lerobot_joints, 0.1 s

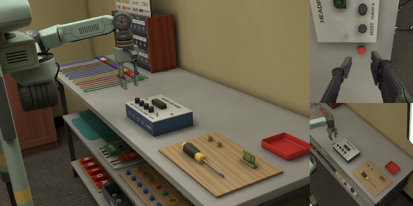R joints -83 102 76 113 74 98 61, 620 184 126, 0 0 -100, -100 5 0, 41. Torso joints 610. Base. Camera -8 -1182 576, 44 83 -34, 86 -50 -8
{"j1.pos": -83.3, "j2.pos": 101.9, "j3.pos": 75.9, "j4.pos": 112.8, "j5.pos": 73.6, "j6.pos": 97.9, "j7.pos": 61.0, "grip.pos": 34, "t1.pos": 609.9, "forward.pos": 0.0, "left.pos": 0.0, "turn_left.pos": 0.0}

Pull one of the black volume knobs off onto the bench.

{"j1.pos": -79.8, "j2.pos": 103.7, "j3.pos": 74.6, "j4.pos": 115.9, "j5.pos": 70.9, "j6.pos": 97.4, "j7.pos": 54.0, "grip.pos": 30, "t1.pos": 609.8, "forward.pos": 0.0, "left.pos": 0.0, "turn_left.pos": 0.0}
